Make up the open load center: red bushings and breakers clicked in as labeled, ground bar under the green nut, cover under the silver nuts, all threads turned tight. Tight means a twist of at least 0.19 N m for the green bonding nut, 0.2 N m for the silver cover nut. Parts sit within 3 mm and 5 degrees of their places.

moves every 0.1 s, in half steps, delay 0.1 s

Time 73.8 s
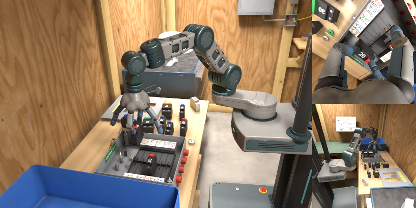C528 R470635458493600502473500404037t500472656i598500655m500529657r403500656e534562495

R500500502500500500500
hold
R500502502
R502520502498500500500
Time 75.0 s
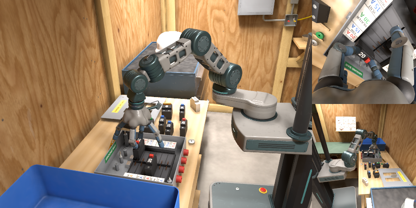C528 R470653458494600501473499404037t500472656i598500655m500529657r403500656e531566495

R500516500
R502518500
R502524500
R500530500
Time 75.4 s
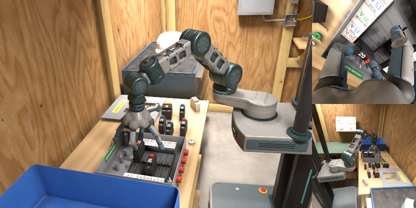C528 R470655458493600501473499404037t500472656i598500655m500529656r403500656e531567495

R502532502
R502534502
R502530500
R502514500e500510502
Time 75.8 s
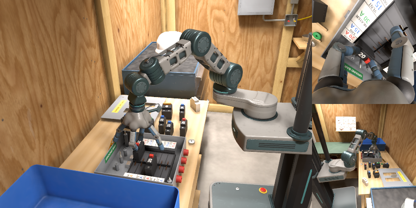C528 R470655458492600501473499404037t500472655i598500655m500529656r403500656e531567495

R502496500
R502494502
R502494500
hold
hold
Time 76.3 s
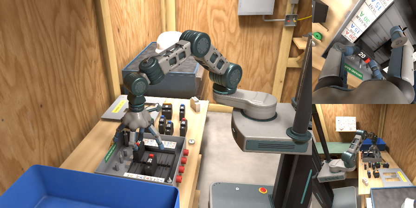C528 R470655458494600501473499404037t500472656i598500655m500529656r403500656e531568496

R502498500t500509496m500485494
Rt500501500m500501500
R502496500t500498500m500502500
R502490500t500496500m500504500
R502472504
R507454512
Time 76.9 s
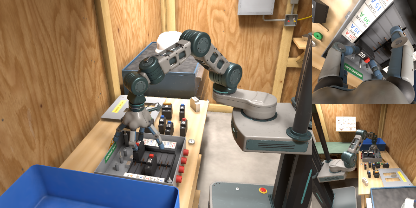C528 R470654458494600501474499404043t500469656i598500655m500532657r403500656e531567496

R520452535500498500500t500497500i512500494m500502500r488500493
R538460559500496498500t500497501i518500489m500502500r482500490
R554480584t500497501i518500489m500502500r480500488
R563500600500496496500t500498501i514500490m500502501r484500489
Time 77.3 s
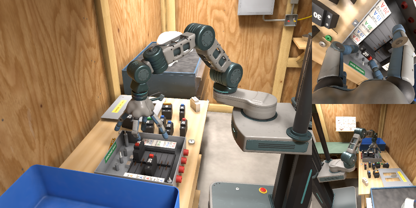C528 R475645465494600501475499403049t500466656i606500651m500534657r394500651e538561502

R568508606i510500492
R568508606500496496500i507500494r494500494
R568510606500496496500i505500496r496500496
R567510604502496496500
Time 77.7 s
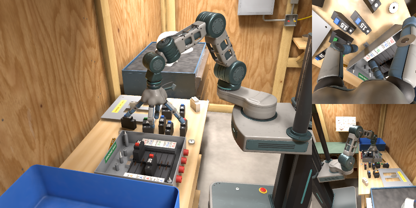C528 R489645487495600500477499403053t500464657i621500641m500536658r379500641e552554518

R567510604502496496500
R566508606500498496500t500499500m500501500
R566508606500498496500
R565510604500496496500
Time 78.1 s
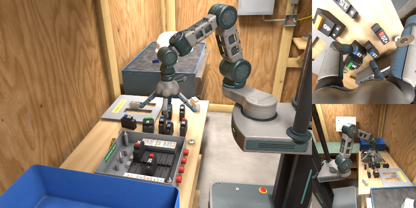C528 R504648510497600500480499402053t500464657i624500638m500536658r376500639e566550531

R563510598502496496500
R558508590502498496500
R545506569500498496500
R529504546
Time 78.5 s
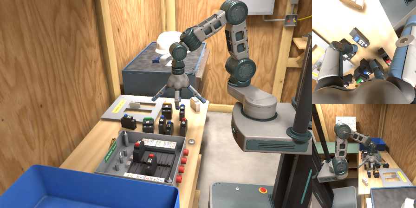C528 R518650531499600500483500402055t500463657i624500638m500537658r376500639e580547540

R514502521
R502500506
hold
hold
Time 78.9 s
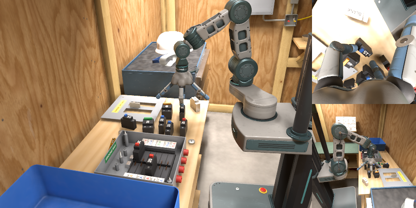C528 R522650537500600499483499401055t500463657i624500638m500537658r376500639e583547542

R500516498502500500500
R500534498
R498540498e478510500
R498534500t500505500m500493500e484512501
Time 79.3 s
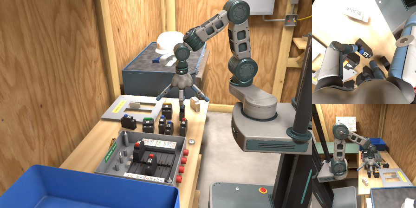C528 R522654537500600500483500401055t500463657i624500638m500537658r376500639e581548541

R502520500t500511500m500487500
Rt500511500m500487500
Rt500502499m500495498
Rt500508496i498500502m500486493r502500502
